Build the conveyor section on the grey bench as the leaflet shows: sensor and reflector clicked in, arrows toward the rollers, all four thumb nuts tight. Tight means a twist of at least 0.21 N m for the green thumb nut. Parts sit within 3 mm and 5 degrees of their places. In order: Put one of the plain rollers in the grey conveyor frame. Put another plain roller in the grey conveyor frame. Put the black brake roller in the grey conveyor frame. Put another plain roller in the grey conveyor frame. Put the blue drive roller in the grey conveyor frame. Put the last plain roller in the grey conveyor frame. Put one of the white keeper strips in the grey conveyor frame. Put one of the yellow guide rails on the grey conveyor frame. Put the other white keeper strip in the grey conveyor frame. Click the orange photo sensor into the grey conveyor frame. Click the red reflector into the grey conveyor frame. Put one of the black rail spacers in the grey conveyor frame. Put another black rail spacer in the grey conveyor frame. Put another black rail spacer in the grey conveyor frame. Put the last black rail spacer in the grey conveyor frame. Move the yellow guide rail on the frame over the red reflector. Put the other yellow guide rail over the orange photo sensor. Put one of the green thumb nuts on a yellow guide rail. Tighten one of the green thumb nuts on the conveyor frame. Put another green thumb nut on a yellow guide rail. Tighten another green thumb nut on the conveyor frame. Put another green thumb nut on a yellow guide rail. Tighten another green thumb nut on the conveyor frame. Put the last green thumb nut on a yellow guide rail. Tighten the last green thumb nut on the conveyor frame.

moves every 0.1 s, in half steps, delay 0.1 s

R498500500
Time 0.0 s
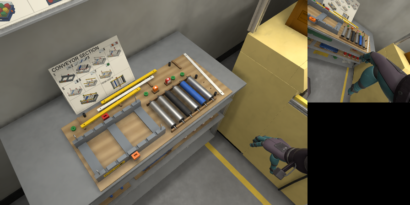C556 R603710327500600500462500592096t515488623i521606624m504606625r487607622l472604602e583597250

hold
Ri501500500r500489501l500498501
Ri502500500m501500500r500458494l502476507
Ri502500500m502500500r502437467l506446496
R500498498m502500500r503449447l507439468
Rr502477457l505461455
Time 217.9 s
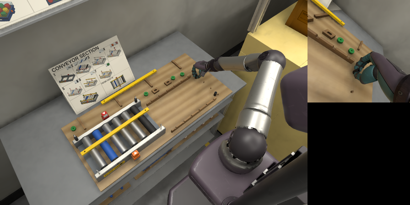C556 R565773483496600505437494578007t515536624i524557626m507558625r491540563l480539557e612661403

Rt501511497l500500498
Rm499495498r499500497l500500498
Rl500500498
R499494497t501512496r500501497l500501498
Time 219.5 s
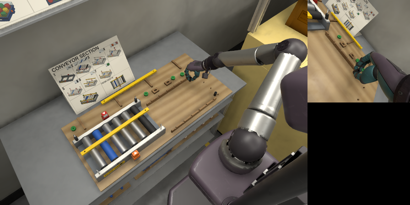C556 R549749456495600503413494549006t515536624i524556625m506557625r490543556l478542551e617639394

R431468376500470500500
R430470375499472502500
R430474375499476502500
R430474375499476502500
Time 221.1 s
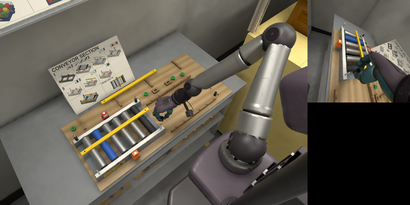C556 R508737385494600500401494487006t515536624i524556625m506557625r490543556l478542551e598621391

hold
hold
hold
R501500498
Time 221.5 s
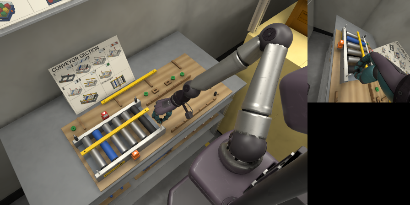C556 R507738384494600499401494485006t515536624i524556625m506557625r490543556l478542551e597623393

hold
Rt500514495
hold
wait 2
R503500497
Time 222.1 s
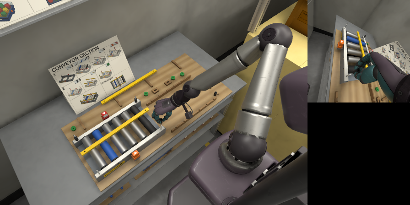C556 R507739384494600499401494485006t515536624i524557625m506558625r490543556l478542551e596623393

hold
hold
R503498499
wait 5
R501508498497500501500
R502518496496500500500
R502522496
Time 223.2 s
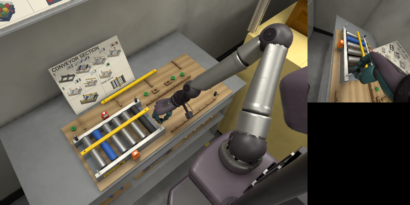C556 R508739384494600499401494485006t515536624i524557625m506558625r490543556l478542551e597624393

R502522496
R501518498
R501516498
R501510498
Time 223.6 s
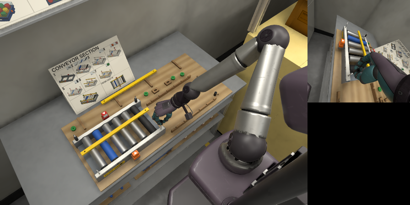C556 R508742384494600497401494485006t515536624i524557625m506558625r490543556l478542551e597627396

hold
hold
hold
R501514498
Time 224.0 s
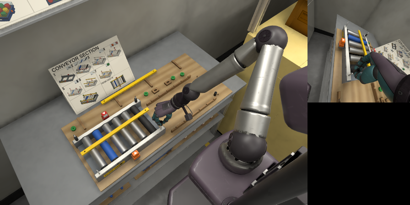C556 R508744384494600497401494485006t515536624i524557625m506558625r490543556l478542551e596629397

R501528498
R503540499
R503544499
R503544499
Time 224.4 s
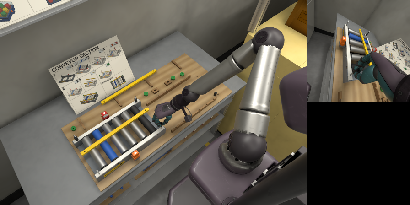C556 R508748384494600497401494485006t515536624i524557625m506558625r490543556l478542551e596632399

R502542496
R501534498
R501526498t500510497i499494498m500495498
R501516498t500503499i500498499m500498499
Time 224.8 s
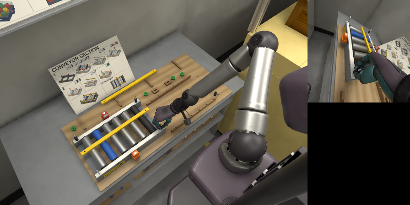C556 R508755384494600497401494485006t515536624i524557625m506558625r490543556l478542551e595638402

Rt500499500i500501500m500501500
Rt500497500i500504500m500503500
Rt500495500i500505500m500505500
Rt500494500i500507500m500507500r500498504l500499504
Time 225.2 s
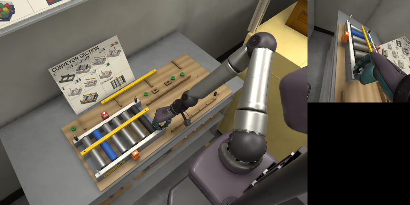C556 R508756384494600497401494485011t515533624i525559625m506560625r490543556l478542551e595640403

Rt500496500i499505500m500504500r500499504l500499503
Rr500498507l501498506
Rr500500504l500499503
Rr500500503l500500503
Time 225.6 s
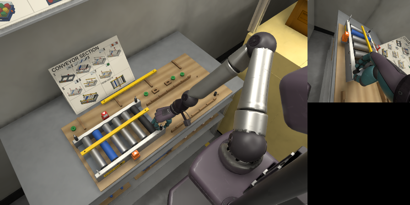C556 R508756384494600497401494485021t515529624i524565625m506565625r490541562l478540556e595640403

Rr500500502l500500502
Rr500500502
hold
Rr500500501l501500501
Rr500499501
R501496498
R501478498r500499501
R501452498
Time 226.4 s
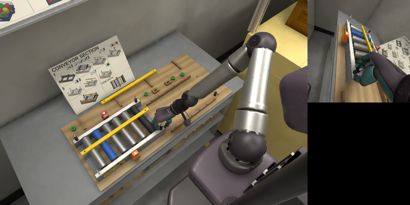C556 R508756384494600497401494485021t515529624i524565625m506565625r490540565l479540559e595640403

R501420498
R503394499500504500500
R513386506500516500500
R526394516500530500500
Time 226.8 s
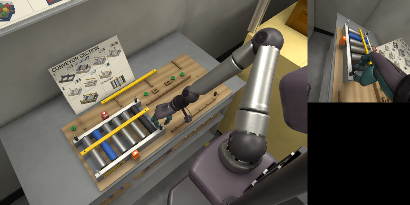C556 R508746384494600497401494486021t515529624i524565625m506565625r490540566l479540559e596630398

R547422532500540500500
R566452548500546500500
R585486565500548500500
R600512574500546500500
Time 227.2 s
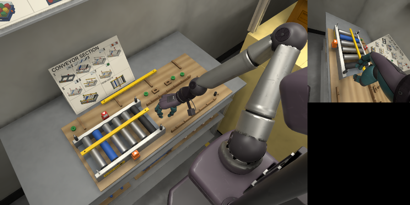C556 R513732389494600499400494505021t515529624i524565625m506565625r490540566l479540559e603617385

R608530582502546501500
R613540585502544501500
R613544585501544498500
R612546587501544498500
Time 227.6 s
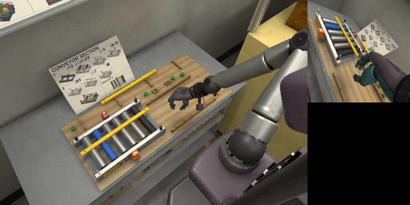C556 R529735401493600501405493530021t515529624i524565625m506565625r490540566l479540559e616619380

R613546585501542498500
R612546587501544498500
R613546585501544498500
R613546585501544498500
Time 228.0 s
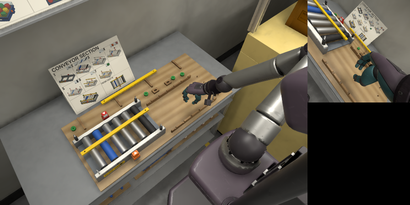C556 R547742416494600502414494551021t515529624i524565625m506565625r490540566l479540559e627626377

R613546585501542498500
R610546586503542499500e544548491
R610546586503542499500e537550495
R610548586501540498500e530550501
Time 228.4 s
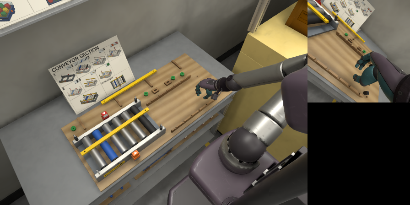C556 R565750430495600504429494570021t515529624i524565625m506565625r490540566l479540559e634633375

R608550582501540498500e523548506
R599552576501540498500
R580550561501538498500
R559546545501532498500
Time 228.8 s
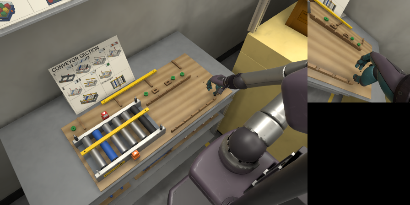C556 R582758443496600505446494584021t515529624i524565625m506565625r490540566l479540559e638641376

R535538525501522498500
R515532511
R505520502
hold
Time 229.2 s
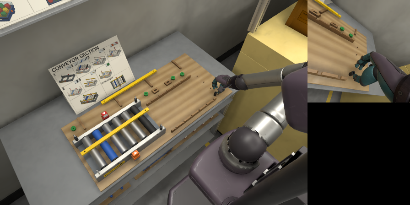C556 R590765449497600505459494591021t515529624i524565625m506565625r490540566l479540559e639646378

R501502498
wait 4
R496498498
hold
hold
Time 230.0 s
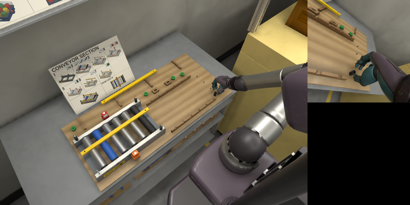C556 R590766449498600505460494591021t515529624i524565625m506565625r490540566l479540559e639648379

hold
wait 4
R500512496
R500526496
R500536496
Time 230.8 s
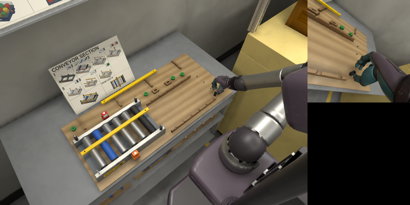C556 R590767449498600505459494591021t515529624i524565625m506565625r490540566l479540559e639648379

R500534496
R499524497
R499512497502502501500
hold
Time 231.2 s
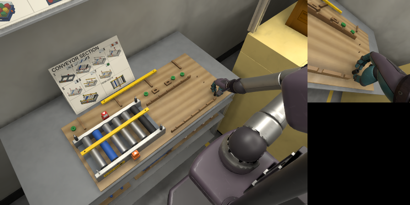C556 R590772449498600505459494591021t515529624i524565625m506565625r490540566l479540559e641653379

Rt500505500i500496500m500496500
R499500497500500500500
Ri500495500m500496500
Rt500504500i500495500m500496500
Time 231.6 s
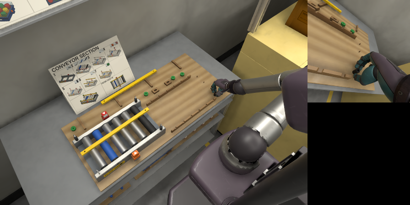C556 R590773449497600506460494592015t515532624i524562625m506562625r490540566l479540559e641655379

Rt500504500i500495500m500496500
Rt500504500m500496500
Rt501504498i499498499m500499499
Rt501510496i499497498m500497498r500500497l500500498
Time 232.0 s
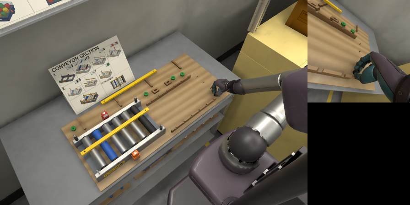C556 R590773449497600506460494591009t515534625i524558626m506559625r490540566l479540559e641655379

Rt502514495i499495498m500495497
Rt501512496i499494498r500500497l501500497
Ri499493498r500500497
Rm500494497l501501498
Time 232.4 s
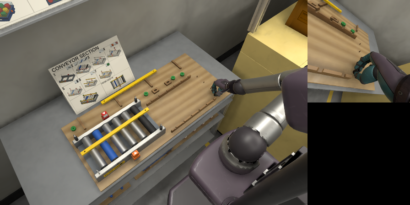C556 R590773449497600506460494591007t515537623i524558625m506559625r490540563l479540557e641655379

Rr500500497l500500498
Rl500500498
Rr500501497l500500498
R499494497
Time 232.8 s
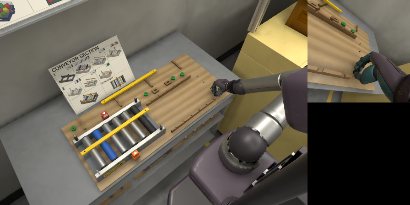C556 R590773449497600506460494591007t515536624i524558625m507558624r490540560l479540554e641655379

R499478497m499495498r500501498l500501498
R495456496500498500500
R482430485500492500500
R465412471500484500500r500501499l500501499
